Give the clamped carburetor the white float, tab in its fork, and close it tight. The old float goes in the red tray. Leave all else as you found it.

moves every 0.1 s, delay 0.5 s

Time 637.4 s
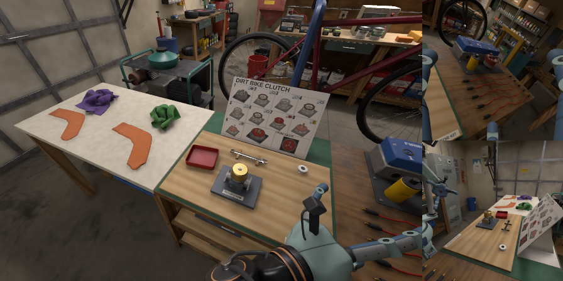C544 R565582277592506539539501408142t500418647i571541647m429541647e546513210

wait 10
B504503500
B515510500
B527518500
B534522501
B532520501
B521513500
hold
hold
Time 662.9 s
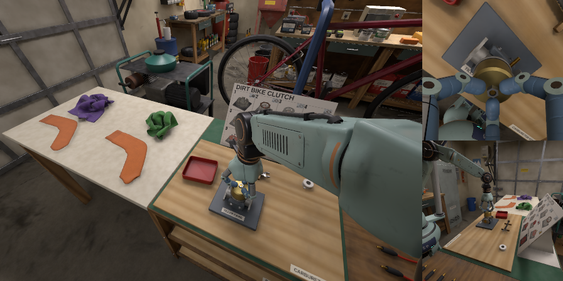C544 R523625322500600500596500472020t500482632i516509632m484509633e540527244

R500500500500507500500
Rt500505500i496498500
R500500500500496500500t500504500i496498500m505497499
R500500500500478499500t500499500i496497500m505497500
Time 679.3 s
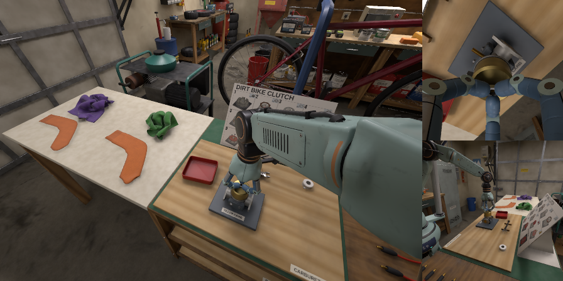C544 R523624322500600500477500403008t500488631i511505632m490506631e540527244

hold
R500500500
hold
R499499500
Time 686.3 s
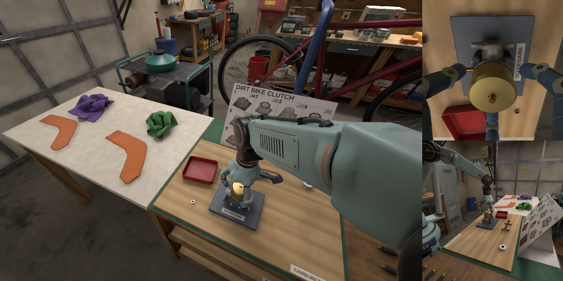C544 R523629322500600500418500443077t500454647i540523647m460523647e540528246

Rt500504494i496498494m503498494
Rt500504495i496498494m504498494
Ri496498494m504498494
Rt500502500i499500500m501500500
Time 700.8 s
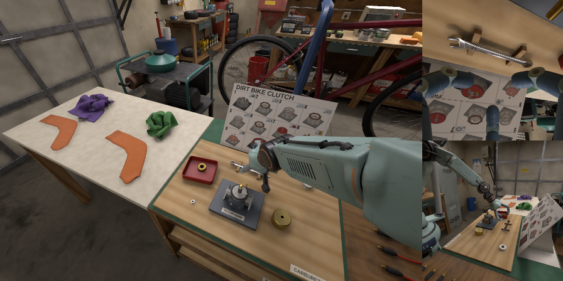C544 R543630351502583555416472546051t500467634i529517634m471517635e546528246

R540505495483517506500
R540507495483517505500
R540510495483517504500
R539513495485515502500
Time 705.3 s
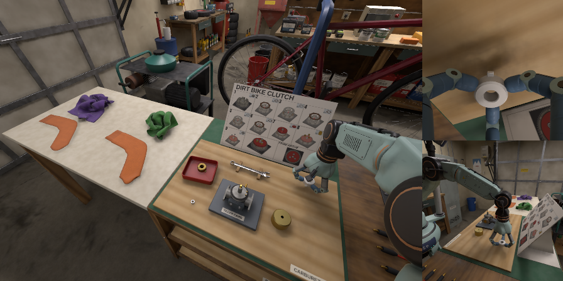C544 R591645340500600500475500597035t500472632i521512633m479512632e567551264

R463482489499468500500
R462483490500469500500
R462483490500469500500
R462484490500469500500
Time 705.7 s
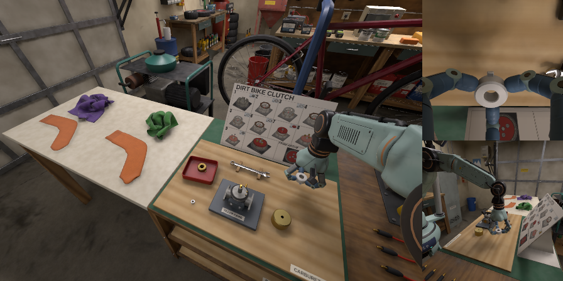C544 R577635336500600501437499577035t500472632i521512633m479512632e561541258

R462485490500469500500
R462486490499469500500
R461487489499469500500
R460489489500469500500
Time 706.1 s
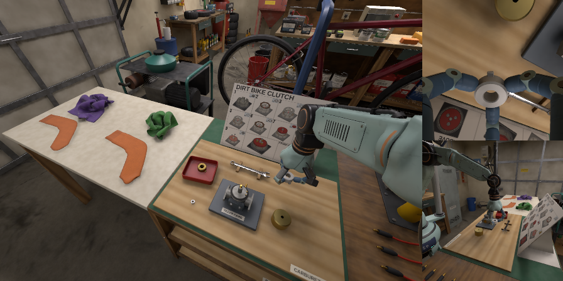C544 R561627332500600501408500540034t500472632i521512633m479512632e554534251

R460491489500469500500
R461494490500471500500
R464498491500476500500
R474504493500484501500
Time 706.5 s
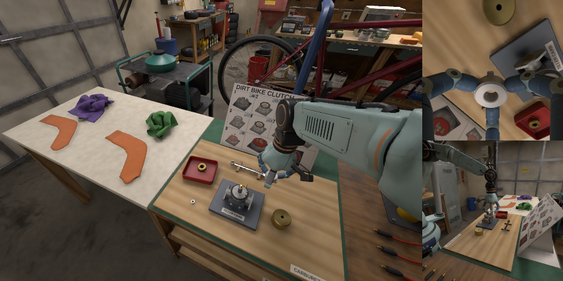C544 R545621327500600500400500494034t500472632i521512633m479512632e548529246

R486507496500493501500
R495506499
hold
hold
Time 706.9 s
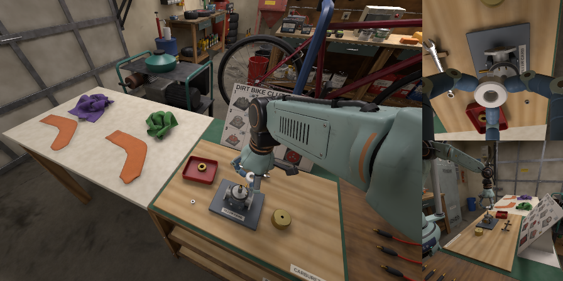C544 R528617323500600501412501452034t500472632i521512633m479512632e543525242

hold
R500505500499500500500
R501510500499501500500
R501511501
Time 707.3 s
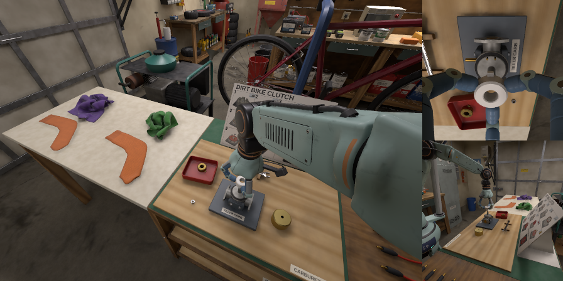C544 R522619321500600501418500443034t500472632i521512633m479512632e540525242

R500510500
R500510500
R500510500
R500510500
R500510500
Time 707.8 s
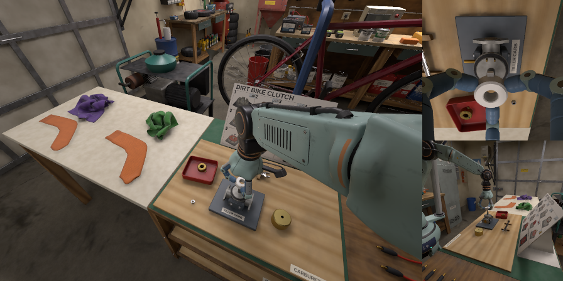C544 R522621321500600500417500444034t500472632i521512633m479512632e540526243

R500510500
R500510500
R500509500
R500508500
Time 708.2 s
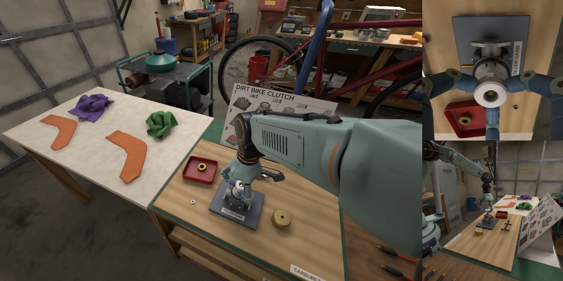C544 R522626321500600500417500444034t500472632i521512633m479512632e540527244

hold
hold
R500501500
hold
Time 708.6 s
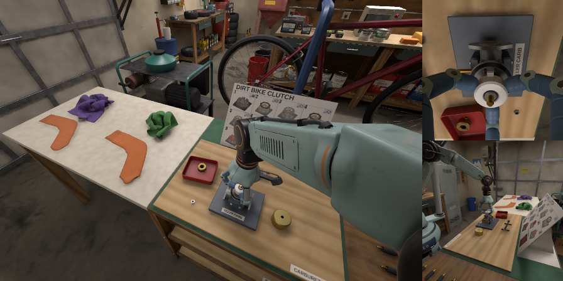C544 R522630321500600500417500444034t500472632i521512633m479512632e540528246

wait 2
Rt500502500i498499499m502498499
Rt500501500i499500500m501500500
R500500500t500498500i502501500m498501500
Rt500496500i504502500m496502500
Rt500493503i510506505m490506505
Rt500492506
Rt500496504m495503503
Ri502501501
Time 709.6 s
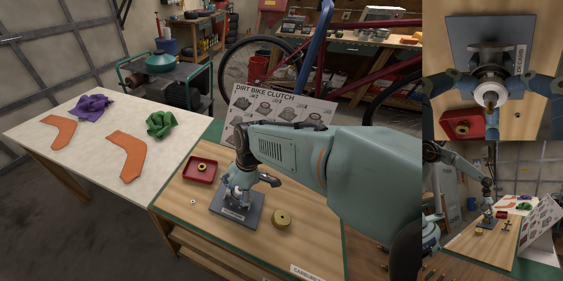C544 R522632321500600500417500444036t500472632i521512632m478512633e540528247

hold
hold
R500495500
R500486500
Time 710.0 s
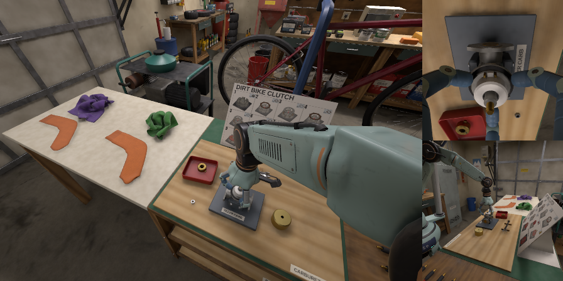C544 R522632321500600500417500444055t500464637i530518637m469518637e540528247

R501478499t500492509i509505510m491505510
R504474499t500491509i509505509
R513477495
R528483488
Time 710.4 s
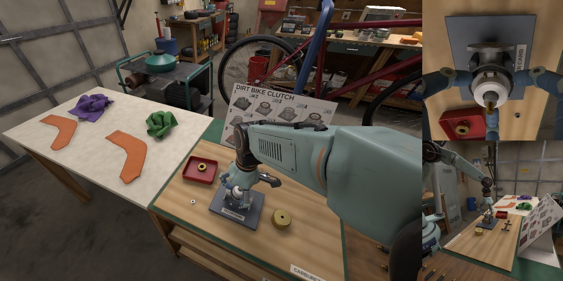C544 R522632321500600500417500444055t500464637i531518637m469518637e540528247

R540492482
R545500480t500499501
R546509480
R544517481
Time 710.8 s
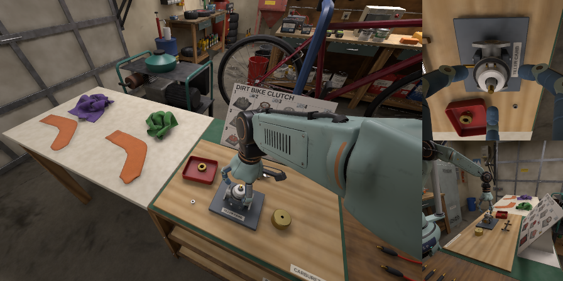C544 R524623321500600500417500444074t500456645i539523646m461523646e541526243

R538525483
R530533486
R520533491
R509526496
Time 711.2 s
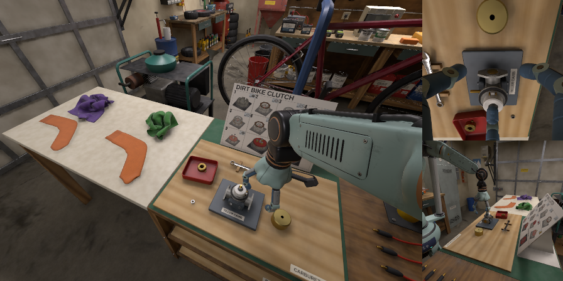C544 R541620313499600500417499444076t500455647i540523646m460523647e546522235

R502515499500500499500
R500506500
R500501500500500499500
hold
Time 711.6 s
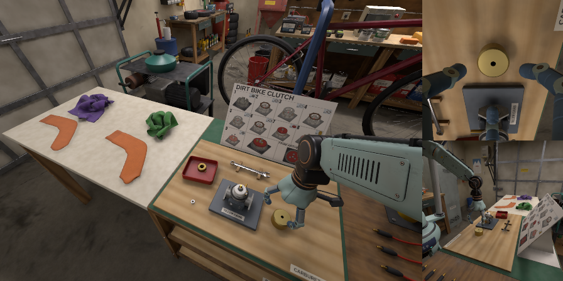C544 R556632307499600500417499444076t500454647i540523646m460523647e551522234

hold
R499507500
R498515499
R499519499
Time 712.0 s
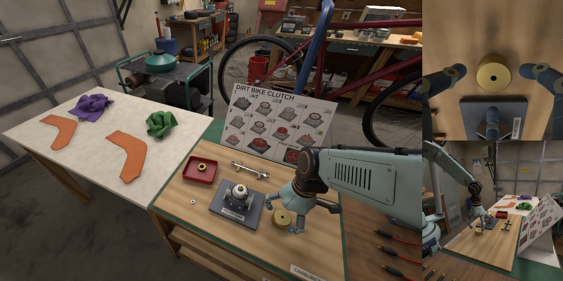C544 R557638306500600500417500444076t500454647i540523646m460523647e552523237

R500518499
R500515500
R500513500
R500508500
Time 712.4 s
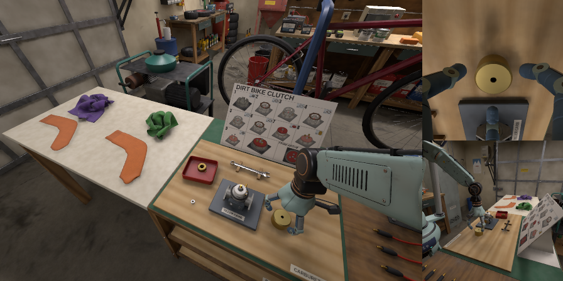C544 R557640306500600500417500444076t500454647i540523646m460523647e552524237

hold
hold
Rt500505495i496497497m505498496
hold
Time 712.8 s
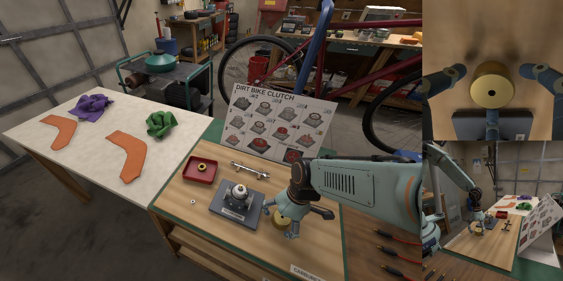C544 R557647306500600499417500444076t500454647i540523646m460523647e553526241

Rt500505495i494497494m505497494
Rt500505494i495498494m504497494
Rt500506494i496498494m504497494
Ri496498494m504498494
Rt500502499i496497494m502499497
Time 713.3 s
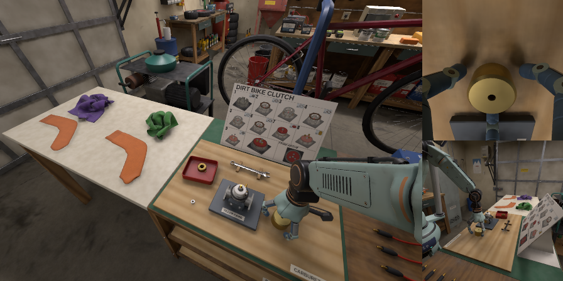C544 R557649306500600500417500444073t500456646i539522646m462522646e553527242

Rt500500504i497498501m502499501
Rt500502503i495497501m506497500
Rt500506500i492496500m509495498
hold
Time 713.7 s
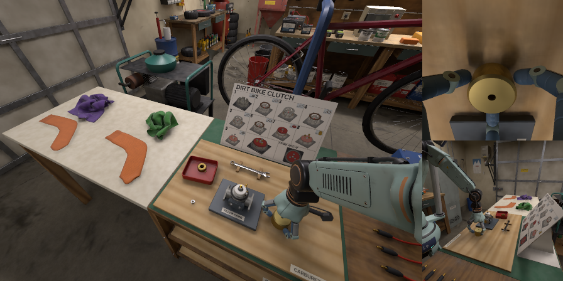C544 R557649306500600500417500444057t500464638i532519638m468518638e553527242

Rm508496498
hold
hold
R500493500
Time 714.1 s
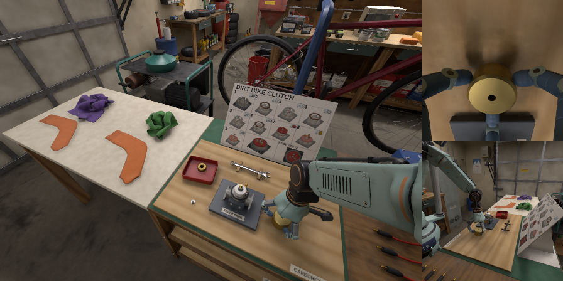C544 R557649306500600500417500444055t500464640i531517637m469518637e553527242

R500485501
R498476501
R494467503
R488460505
R483459508
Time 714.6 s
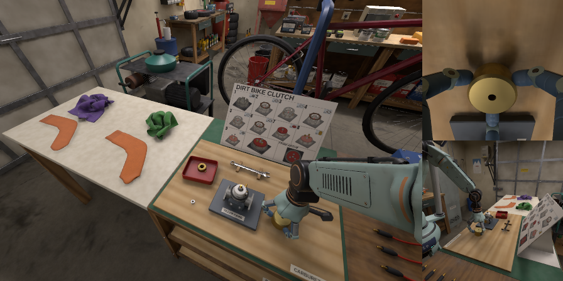C544 R557649306500600500417500444054t500465640i530517637m470517638e553527242

R476459511
R472461514t500506498m507495498
R468466515
R465471517
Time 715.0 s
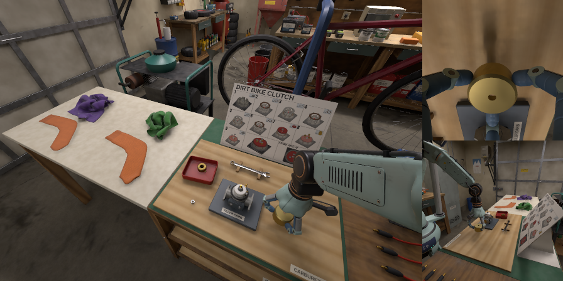C544 R556638306500600500417500444054t500465640i530517637m470517638e552523237

R462477519
R461485519
R465498516
R473509512
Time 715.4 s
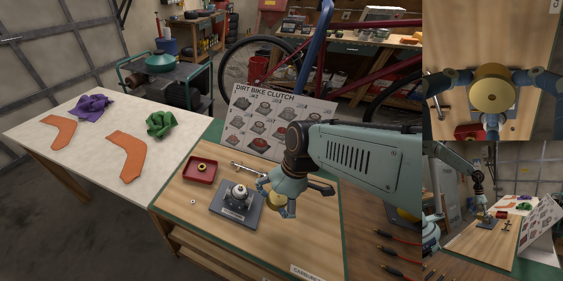C544 R546621311501600500417500444054t500465640i530517637m470517638e548521232

R485514507
R494513503
R499508501501500501500i494497499m508496498
R500503500
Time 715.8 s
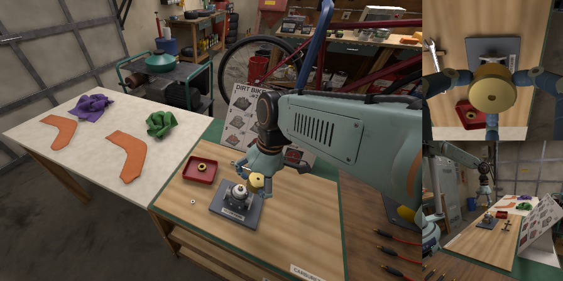C544 R530611318501600500417500444054t500465640i530517637m469517638e543522237

hold
hold
R501507500
R501513500
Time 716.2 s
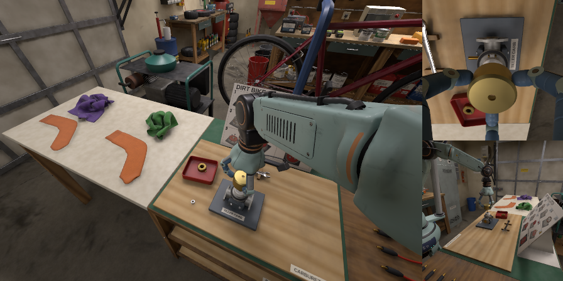C544 R523615322501600499417500444054t500465640i530517637m469517638e540525242

R500514500
R500512500
R500511500
R500512500
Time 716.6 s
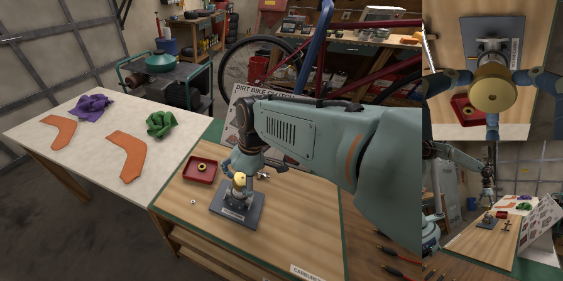C544 R523616322500600500417500444054t500465640i530518638m470517638e540525242

R500511500
R500511500
R500511500
R500510500
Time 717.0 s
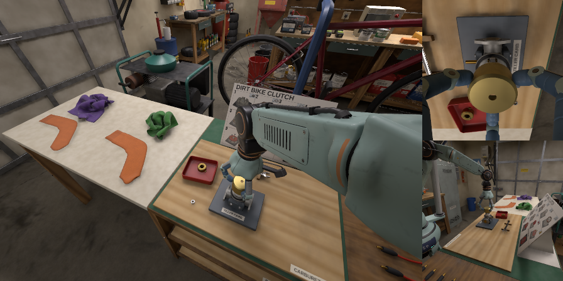C544 R523622322500600500417500444054t500465640i530518638m470517638e540526243

hold
R501501500
hold
hold
